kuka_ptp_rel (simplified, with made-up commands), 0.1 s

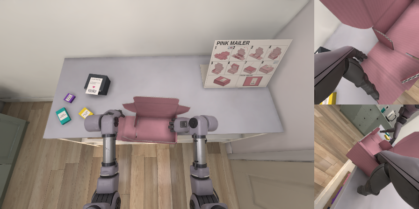R joints -5 -9 108 26 -94 -89, 371 -136 800, 15 -4 -99, 3 100 -4, 61, tips 15 9 125, 24 86 125, 5 84 125, -14 84 121, -36 84 109. L joints -2 -5 105 4 -80 -22, 412 227 809, -22 9 -97, -91 35 24, 96, tips 15 12 123, 26 -106 124, 5 -107 125, -16 -106 122, -40 -103 103. Torso joints 597. Base. Camera 216 -2 1605, 36 -1 -93, -3 -100 0

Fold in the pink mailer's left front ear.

R: PTP_REL {A1 0.17, A2 -0.03, A3 -0.13, A4 -0.02, A5 0.02, A6 0.00}
R: GRIP(60.6)
R: SET_index({index_x -0.1, index_y -1.0, index_z -0.2})
L: PTP_REL {A1 0.42, A2 0.26, A3 1.87, A4 0.20, A5 -2.23, A6 0.23}
L: GRIP(95.9)
L: SET_middle({middle_x 0.0, middle_y 0.9, middle_z -0.3})
